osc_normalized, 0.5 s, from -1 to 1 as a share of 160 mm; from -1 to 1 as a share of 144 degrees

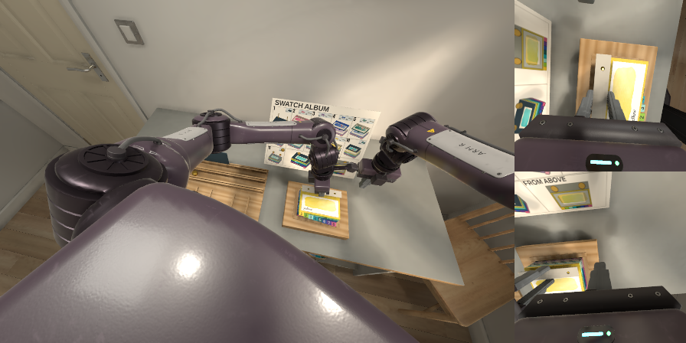R 595 -58 154, 1 0 -100, 45 -89 0, 0. L 507 49 111, 12 -23 -97, -89 -46 0, 26. Base. Head 39 58. Camera 111 44 752, 41 33 -85, 62 -78 0

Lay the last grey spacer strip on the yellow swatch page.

[0.000, 0.000, 0.000, 0.000, 0.000, 0.000, 1.00, -0.002, 0.001, -0.028, 0.000, 0.000, -0.004, 1.00, 0.000, 0.000, 0.000, 0.000, 0.000]
